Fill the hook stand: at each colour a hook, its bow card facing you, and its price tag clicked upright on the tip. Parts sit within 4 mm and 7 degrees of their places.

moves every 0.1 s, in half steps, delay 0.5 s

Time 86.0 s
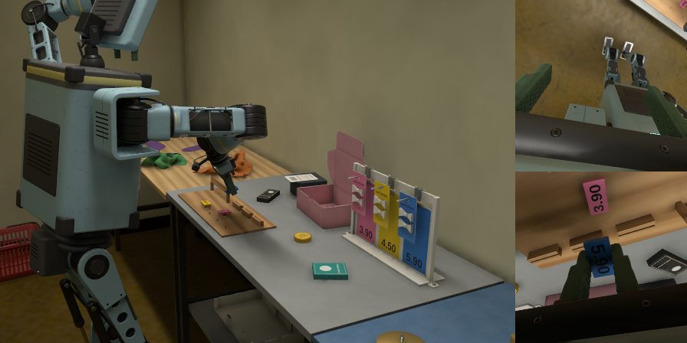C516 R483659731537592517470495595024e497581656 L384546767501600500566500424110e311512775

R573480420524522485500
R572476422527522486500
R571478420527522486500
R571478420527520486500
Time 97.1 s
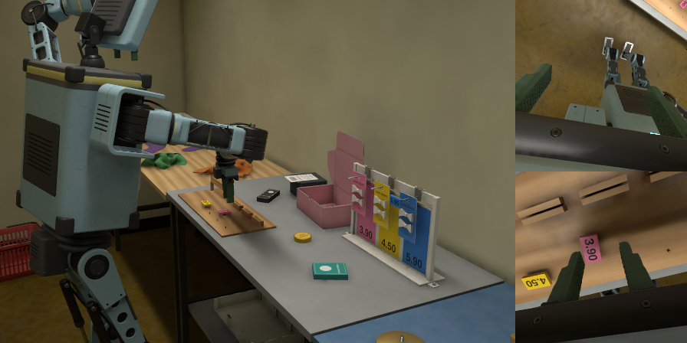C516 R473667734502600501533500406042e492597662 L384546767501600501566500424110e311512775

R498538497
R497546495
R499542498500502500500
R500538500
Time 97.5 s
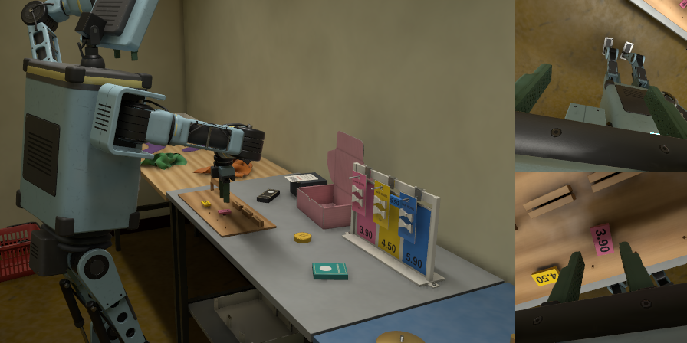C516 R471667735500600500530500405042e492598663 L384546767501600501566500424110e311512775

R500532500
R500520500
hold
hold
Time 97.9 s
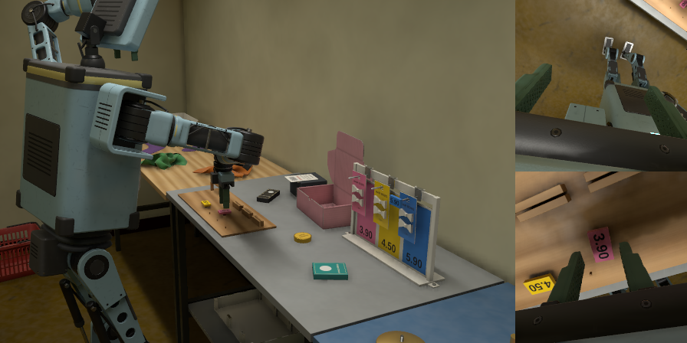C516 R471675735500600500530500405042e490602663 L384546767501600501566500424110e311512775

hold
hold
R500500500500500500460
R500500500500500500460
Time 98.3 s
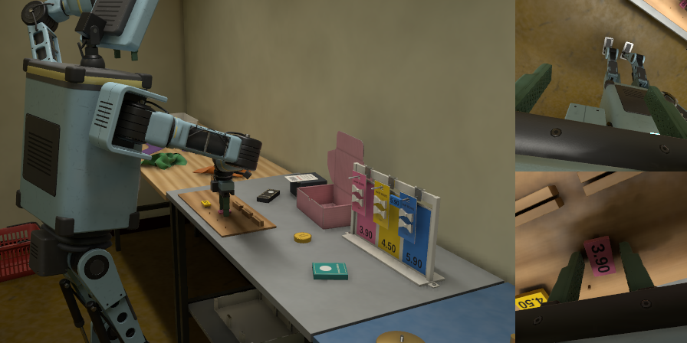C516 R471680735500600500530500404042e489605663 L384546767501600501566500424110e311512775

R500500500500500500460
R500500500500500500473
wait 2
R513470491504492495500
R531440478505484487500e528456470
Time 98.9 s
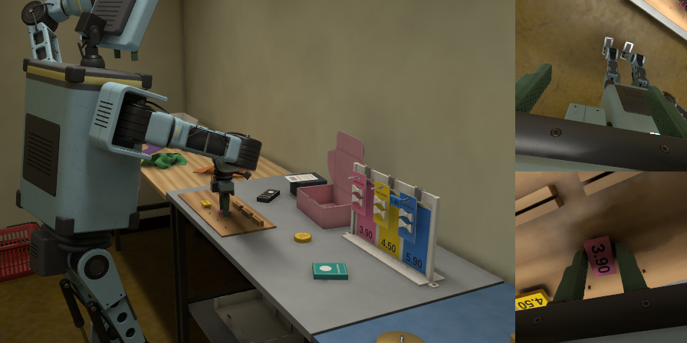C516 R471680735500600500530500404025e489605663 L384546767501600501566500424110e311512775

R555438460509472474500e537446449
R576454445509460464500e538452429
R586464438508456460500e532460418
R589460439507456455500e527458414
R586458438503456453500e520460414
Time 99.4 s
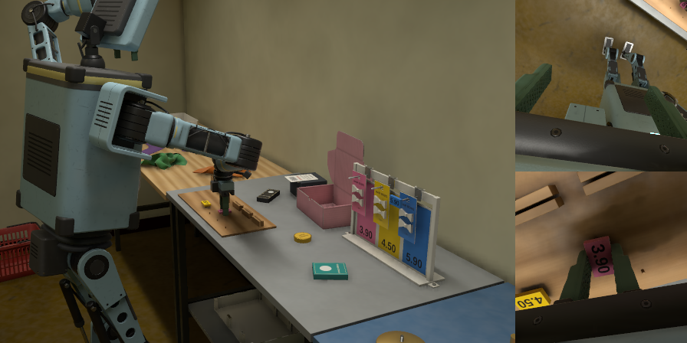C516 R473676733503600502533501406024e492600660 L384546767501600500566500424110e311512775

R585458437499458454500e514466416
R586456438498460452500e508466415
R585458437494464450500
R585456437492466447500
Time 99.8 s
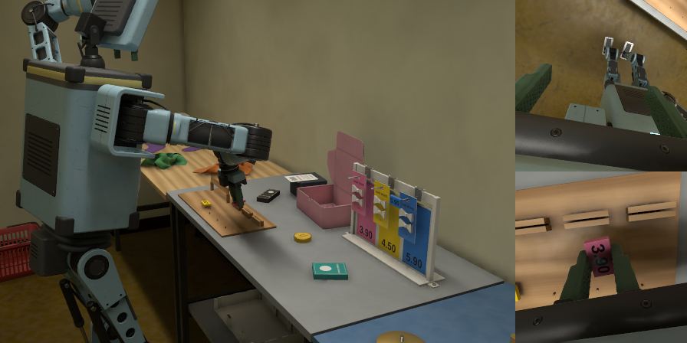C516 R489666722527595513558494419024e499591643 L384546767501600501566500424110e311512775

R583456438490466448500
R585454437486468446500
R586452434485472444500e479484419
R584452435482476444500
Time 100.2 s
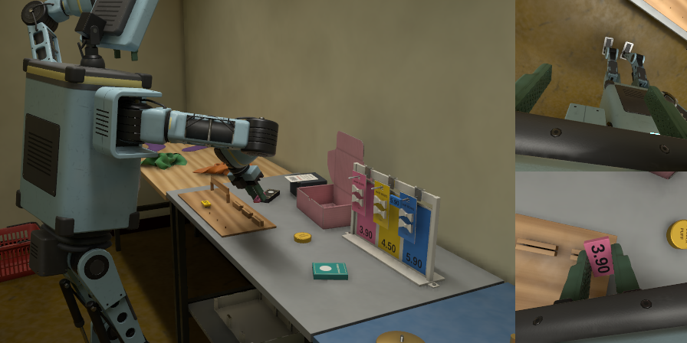C516 R507657708553581525575470441024e501584624 L384546767501600500566500424110e311512775

R582450436482478444500
R580452436481482442500
R580452436481486442500
R578452434478490442500
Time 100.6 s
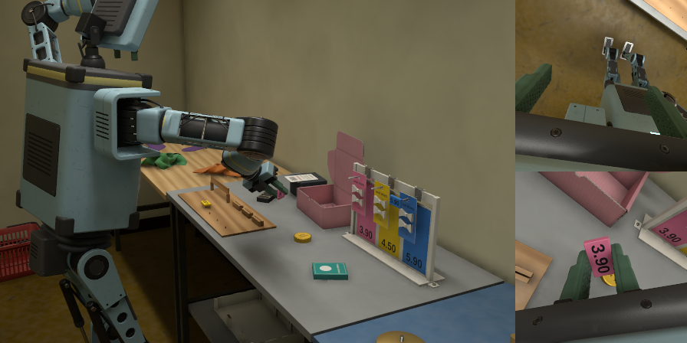C516 R525647694573559534568437463024e498580606 L384546767501600501566500424110e311512775

R572454439478492445500
R560460450482494454500
R547468462487498465500
R525482480493500480500
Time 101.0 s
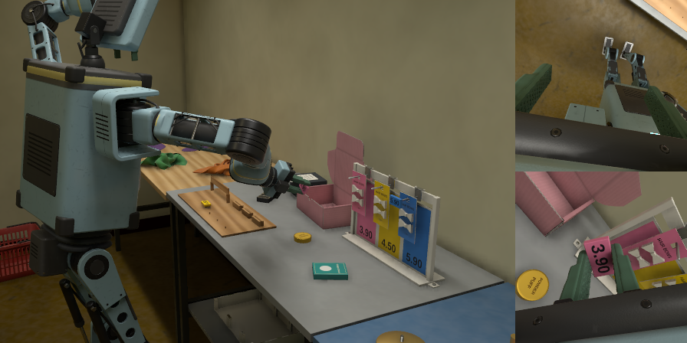C516 R542637680586530541540410483024e492580591 L384546767501600501566500424110e311512775

R507496493
hold
hold
R517500496
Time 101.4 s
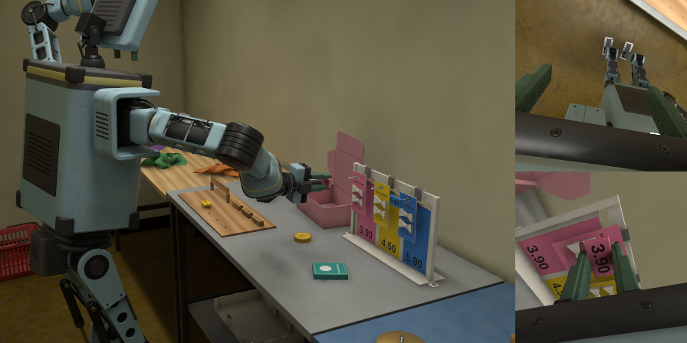C516 R557628668590504543505400498024e488581585 L384546767501600501566500424110e311512775

R533500491499500498500
R535500497
R529500506500500500500
R524498510
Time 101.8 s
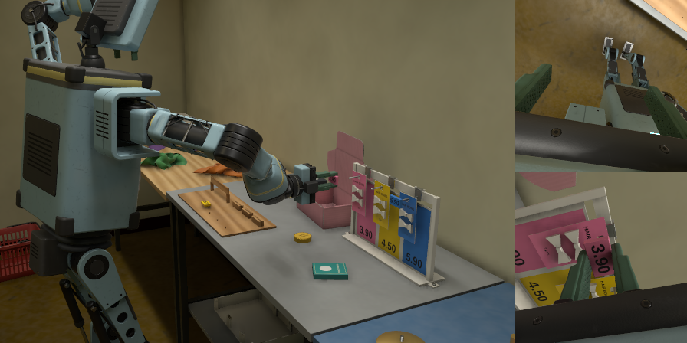C516 R558627666590500543499400500024e488581585 L384546767501600501566500424110e311512775

R520498510
R519500509
R516500508
hold
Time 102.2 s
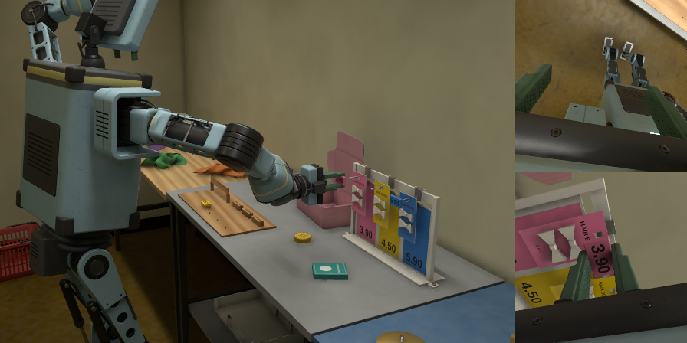C516 R565627666590499543499400501024e489581587 L384546767501600501566500424110e311512775

hold
hold
R513500505
R523500511
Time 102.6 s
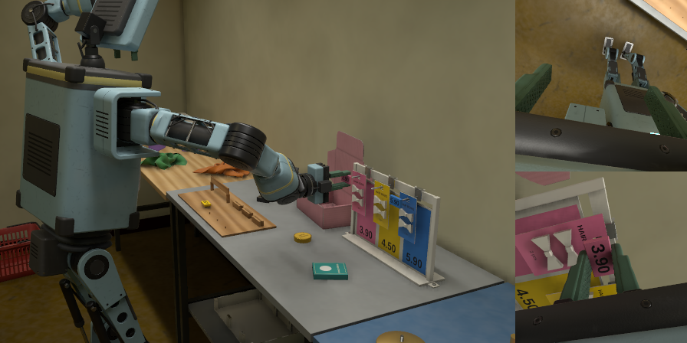C516 R569627668590499543499400501024e491581590 L384546767501600501566500424110e311512775

R529498513
R536498516
hold
R530500515
R515500507
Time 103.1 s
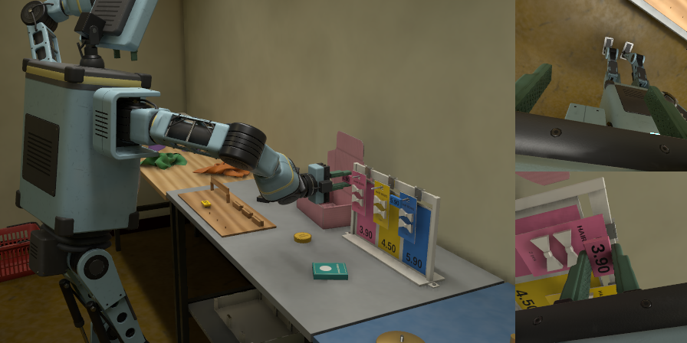C516 R569627668590499543499400501024e491582590 L383546766501600501565500424110e311512775

R499500498
R496500498
R496500501
hold
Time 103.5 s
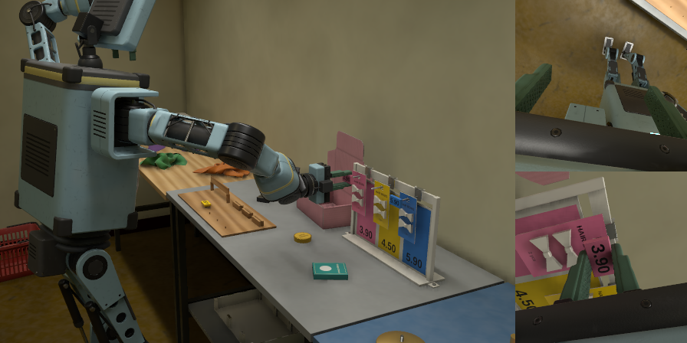C516 R569627668590499543499400501024e491582591 L383546766501600501565500424110e311512775

hold
hold
R497500500500500500515
hold
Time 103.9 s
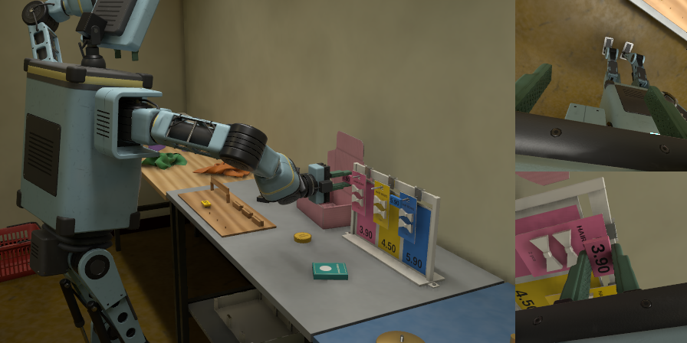C516 R569627668590499543499400501024e491582589 L384546767501600501566500425110e311512775

hold
hold
hold
hold
R471504494497500500500
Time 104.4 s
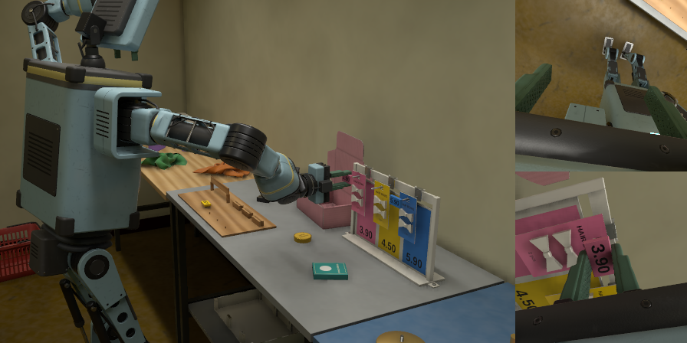C516 R569627668591499542499400501033e490582589 L384546767501600501566500424110e311512775

R443508492492500503500
R432516512481498508500e491490484
R435520539471498511500
R439526556465498513500
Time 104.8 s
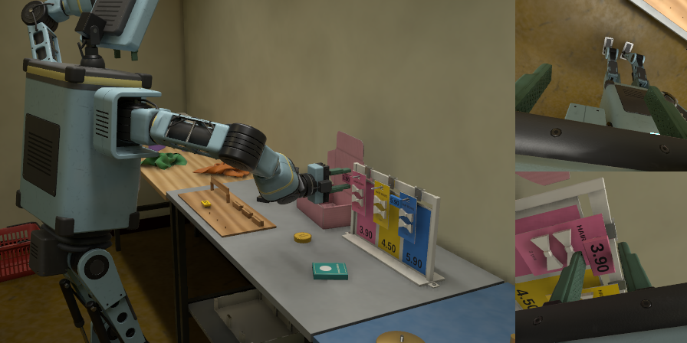C516 R569627668591499543499400501039e490582589 L384546767501600501566500424110e311512775

R439530559466496514500
R437526557466496514500
R436526555466494514500
R436526555466492514500
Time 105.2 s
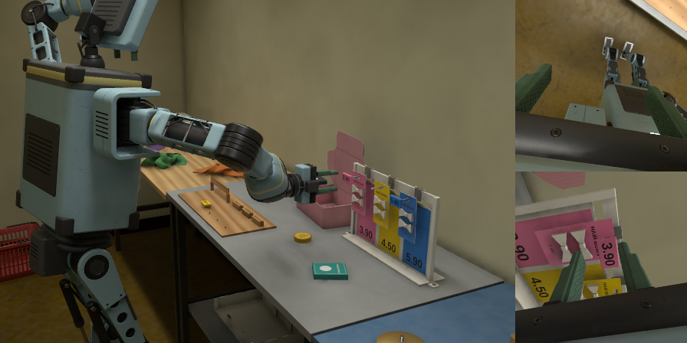C516 R555629670590509543504401513039e489580587 L384546766501600501566500424110e311512774

R436526555466492514500
R437526557466490514500
R436526555468488513500
R436524555469488515500
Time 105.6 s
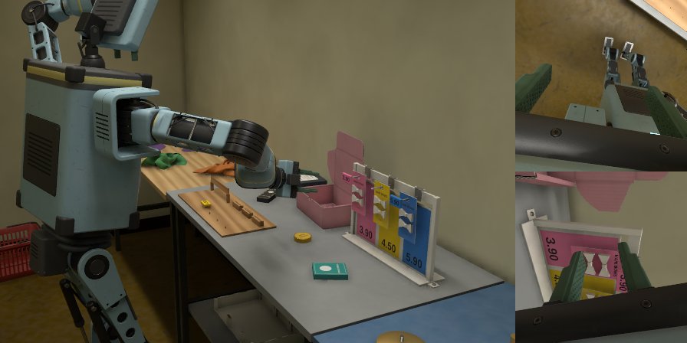C516 R542635683586529541513408538039e493580595 L384546767501600501566500424110e311512775

R435524554469488515520
R436524555469486515500e514486581
R435526554470484517500e510484583
R435524554473484517500e507486581
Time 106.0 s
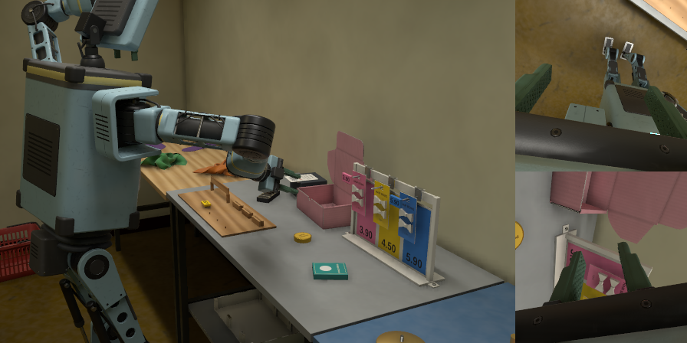C516 R528641695580548538518422561039e498579608 L384546767501600501566500424110e311512775

R432526553473482517500e502490582
R434522555473482517500
R435524554473482517500
R434524555474480519500
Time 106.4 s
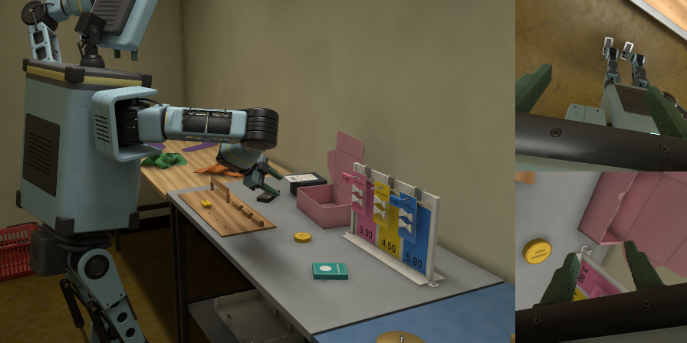C516 R515646707570564533518440578059e501576625 L384546767501600501566500424110e311512774

R432524553475478520500
R432522553477478519500
R432522553477478519500e476500573
R432522553478478521500e472502571
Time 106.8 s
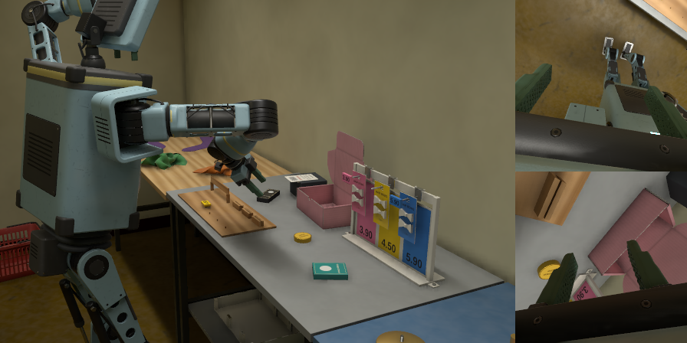C516 R500651718557578526513460591059e501574643 L384546767501600501566500424110e311512775

R432522553480476520500e472508567
R432524553481476521500e469516564
R432522553482476523500e467518560
R432518553483476522500
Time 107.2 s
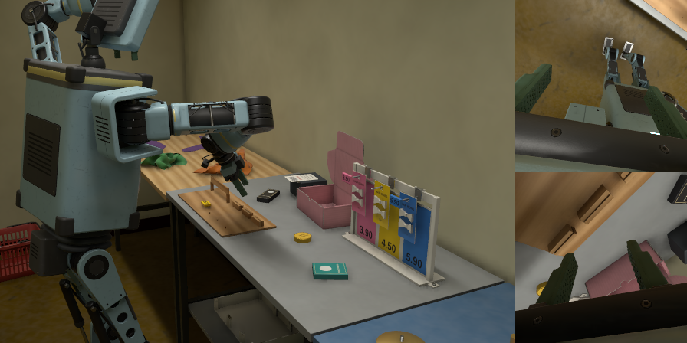C516 R486656730541589519502478598059e497575659 L384546767501600501566500424110e311512775

R431520552483474522500
R433520550486474522500
R437518550489476523500
R447514540491480519500
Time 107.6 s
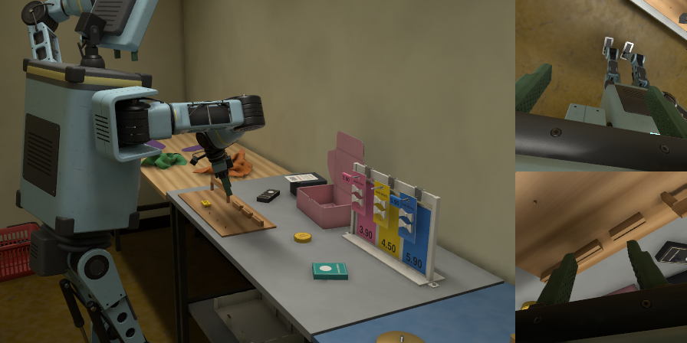C516 R472661742524596511487492599059e490577673 L384546767501600501566500424110e311512775

R459510529493486515500
R477506516496492508500
hold
hold
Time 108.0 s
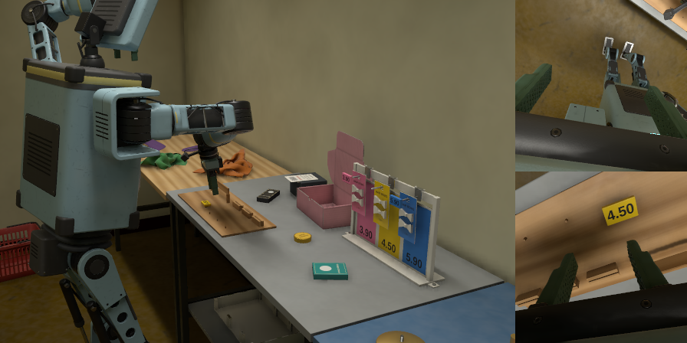C516 R458665753507600503470499595059e482584684 L384546767501600501566500424110e311512775

hold
R504520499
R507540500e493518505
R506550501
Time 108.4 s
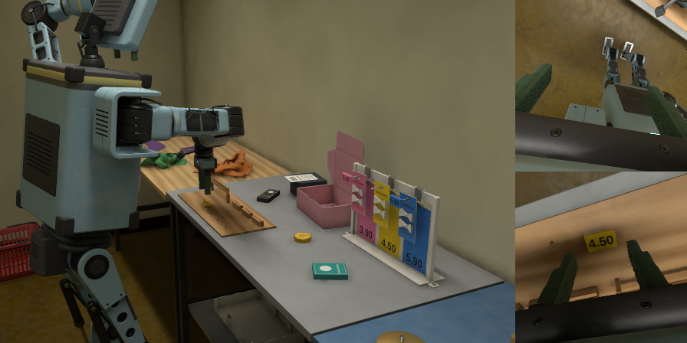C516 R452667757500600500463500593059e477587689 L384546767501600501566500424110e311512775

R504542502
R502538499
R500534500
R500522500
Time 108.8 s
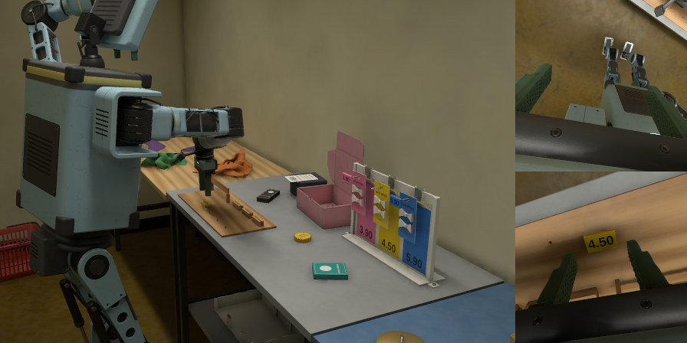C516 R453671757500600500463500593059e477589689 L384546767501600501566500424110e311512775

hold
hold
hold
hold
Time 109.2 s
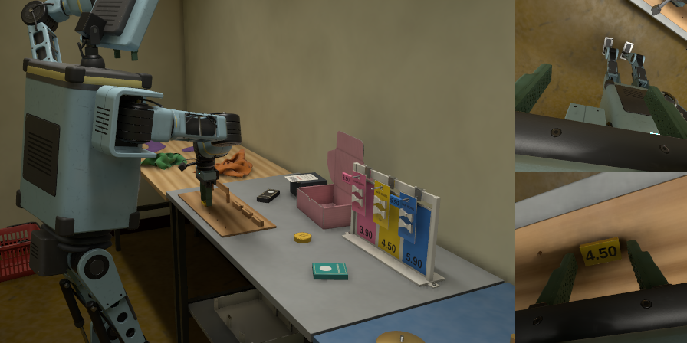C516 R453679757500600500463500593059e474594689 L384546767501600501566500424110e311512775

hold
hold
R498498501
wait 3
R500500500500500500460
R500500500500500500460
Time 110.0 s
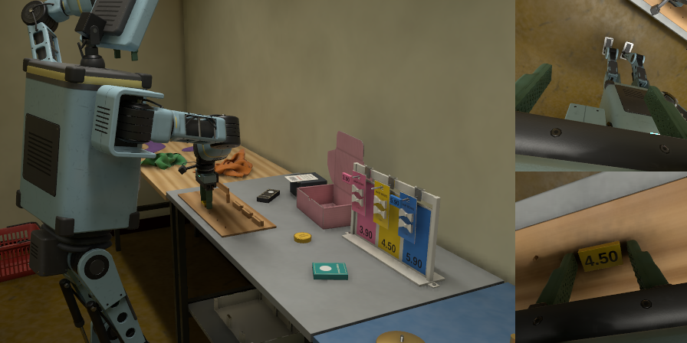C516 R453680757500600500463500593059e474595689 L384546767501600501566500424110e311512775

R500500500500500500460
R500500500500500500490
R500500500500500500490
R500500500500500500490
hold
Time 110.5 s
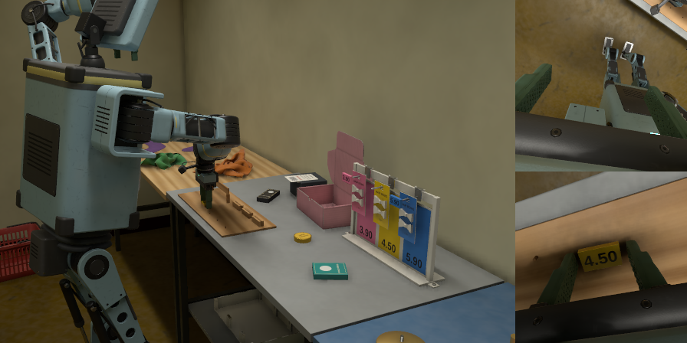C516 R453680757500600500463500593044e474595690 L384546767501600501566500424110e311512775

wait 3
R512472489502508496500
R527446476506518491500
R551446454510534483500e553444454
R567466435513548481500e559450441
R578474427518554480500
R578476427519554479500
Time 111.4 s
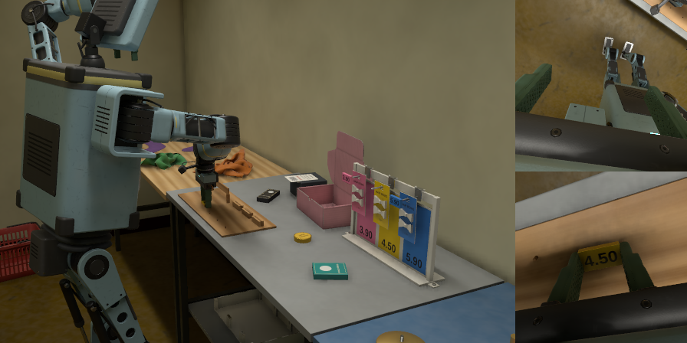C516 R454678756501600501465500594042e476593689 L384546767501600500566500424110e311512775

R578472427524554478500
R578472427528554480500
R577472425529554482500
R576472428530552483500
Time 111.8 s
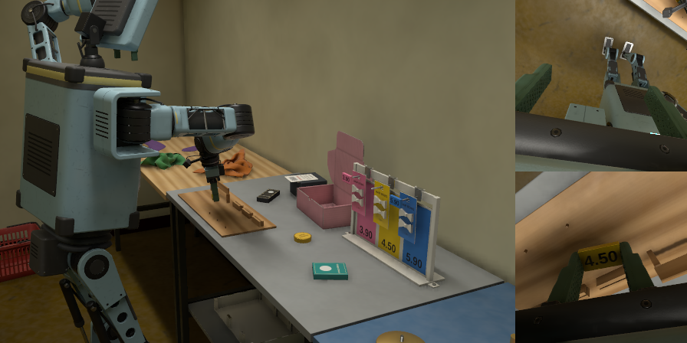C516 R467669744516598508495492600042e488583676 L384546767501600500566500424110e311512775

R578472427533550484500e525496404
R577472425537548486500e520498400
R577470425540548487500
R575472427541546488500
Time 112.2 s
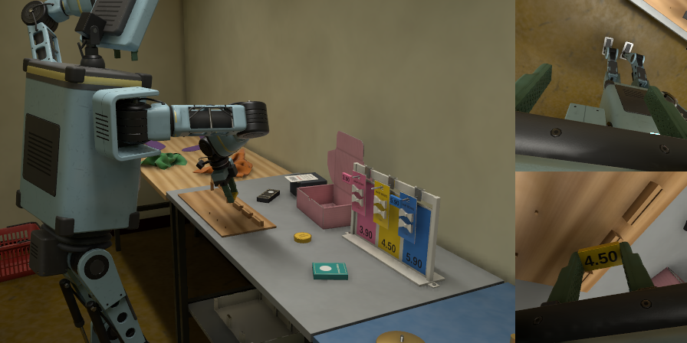C516 R483663728535592517531472591042e497579658 L384546767501600501566500424110e311512775

R575468427543544489500
R575470427546542489500
R574472425547540491500e479508392
R577470425547538491500e473504394
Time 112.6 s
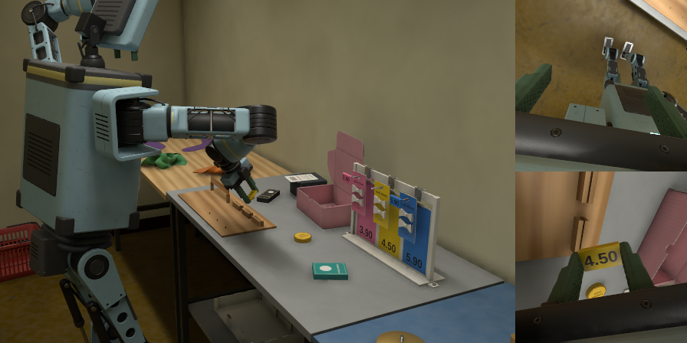C516 R499657712551582524556446563042e502579636 L384546767501600500566500424110e311512775

R575468427550534491500e466502397
R573470426553532492500e461502405
R574468425554530493500
R574468425555528495500
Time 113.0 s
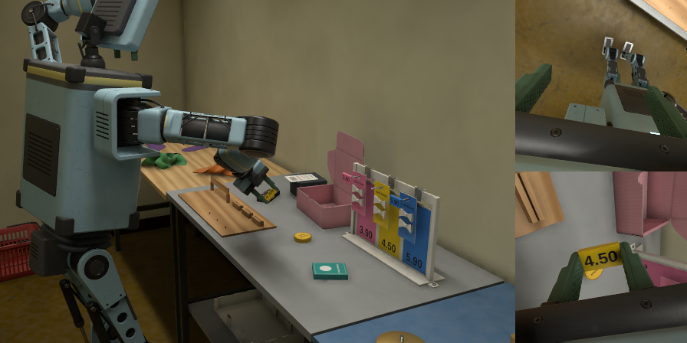C516 R516650696566568531565427522042e499582611 L384546767501600500566500424110e311512775

R574466425558524495500
R571468424558522495500
R571468424558520495500
R573466426561518496500
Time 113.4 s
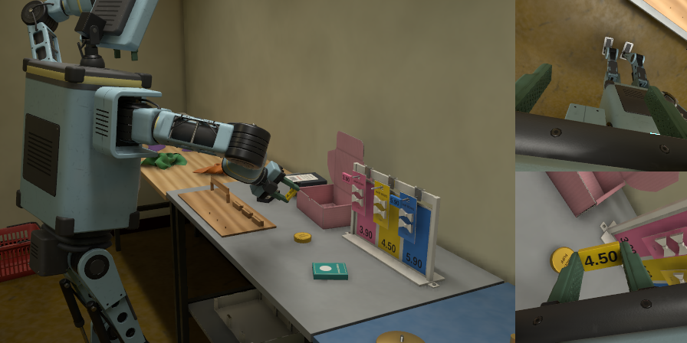C516 R531643680578551536561424477042e491582591 L384546767501600500566500424110e311512775

R573466426564514496500
R571466424564512496500
R568466427562508497500
R565466429559504497500
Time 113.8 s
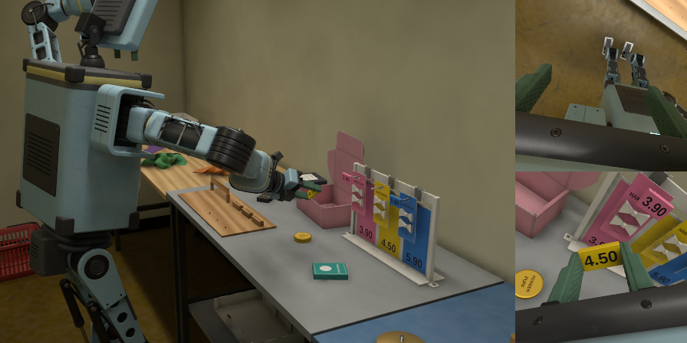C516 R547636663586532540551440438042e482581577 L384546767501600501566500424110e311512775

R554472442549502497500
R540480457538500498500
R521488478522500499500
R507496493
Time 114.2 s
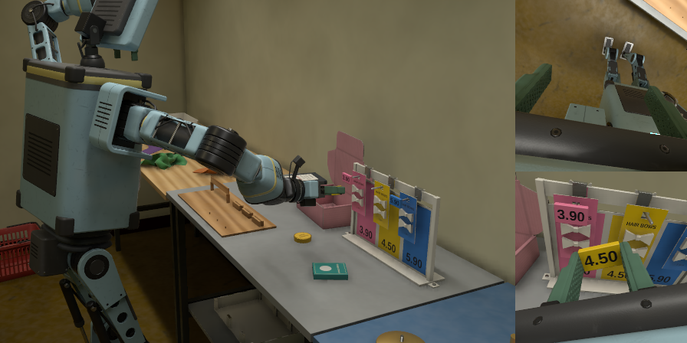C516 R562629647590511542543474414042e477579572 L384546767501600501566500424110e311512775

hold
hold
hold
hold
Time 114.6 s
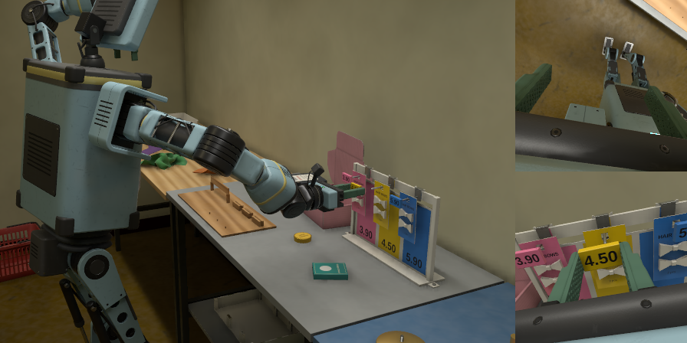C516 R571625637591498542542498409042e477579572 L384546767501600501566500424110e311512775

R500502500
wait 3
R514508510501500502500
R529516516502498503500
R534514517
R530504515
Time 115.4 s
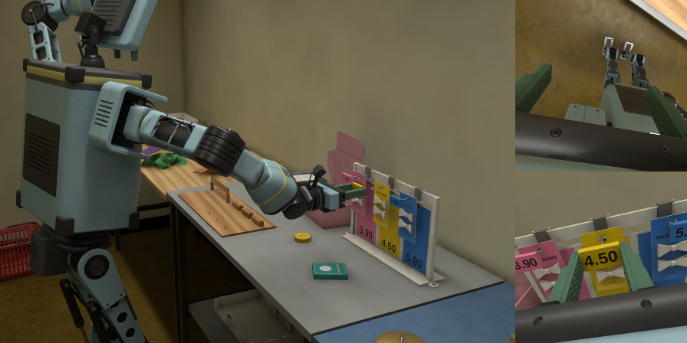C516 R571625637591498542542498409042e477579572 L384546767501600501566500424110e311512775

R527498513
R521498509e516500518
R512500506
hold
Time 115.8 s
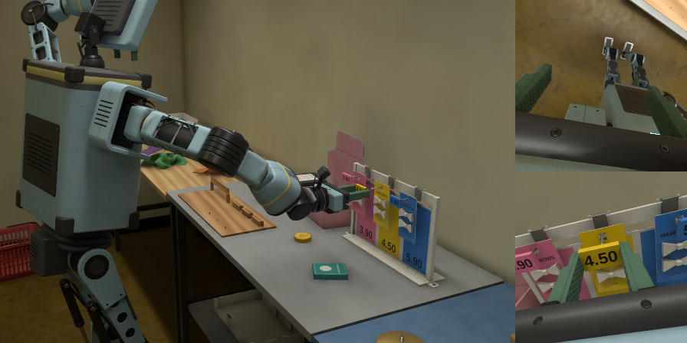C516 R576627640590499543543500410042e481582576 L384546767501600501566500424110e311512775

hold
hold
R512500506
R521500512
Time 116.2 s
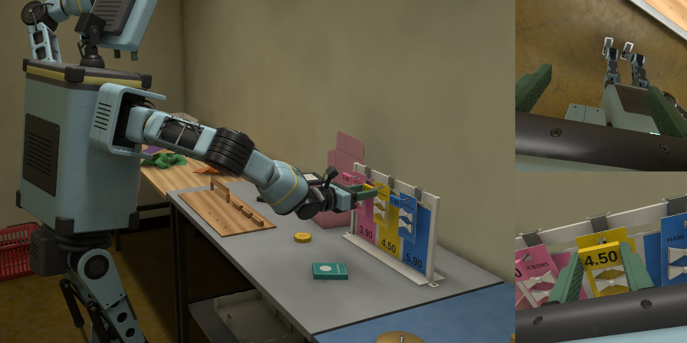C516 R580627641590499543543500410042e483582579 L384546767501600501566500424110e311512775

R528500515
R532500517
R532500517
R530500515
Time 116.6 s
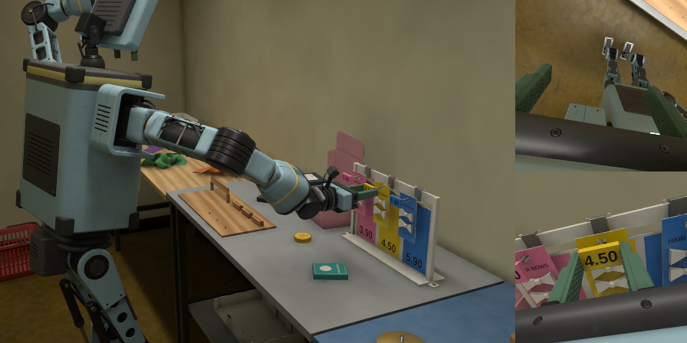C516 R581627642590499543543500410042e484582580 L384546766501600501566500424110e311512775

R513500508
R497500500
R494502499
hold
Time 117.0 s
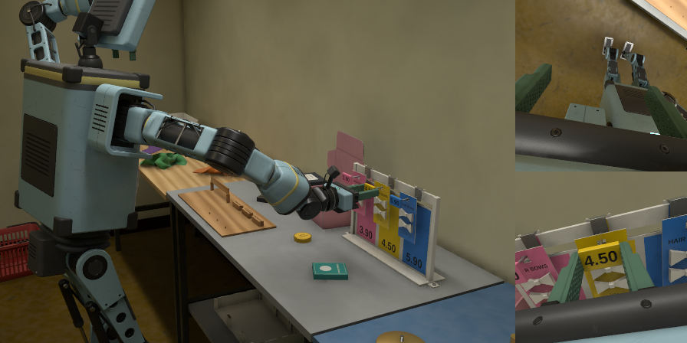C516 R581627642590498543543499410042e484583581 L383546766501600501565500424110e311512775

hold
hold
R497502502500500500515
hold
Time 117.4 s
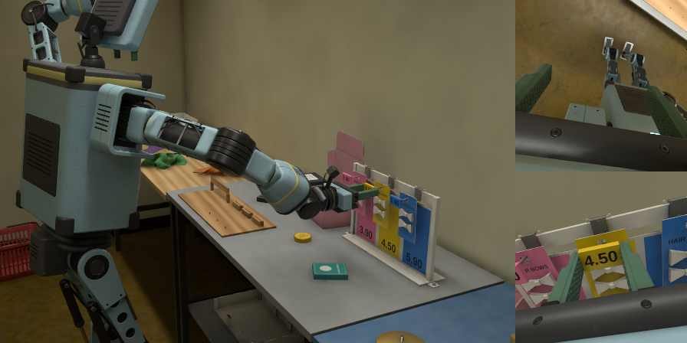C516 R581627642591498542542500409042e484582579 L385546767501600501566500425110e311512775

hold
hold
R498500497
R476500487
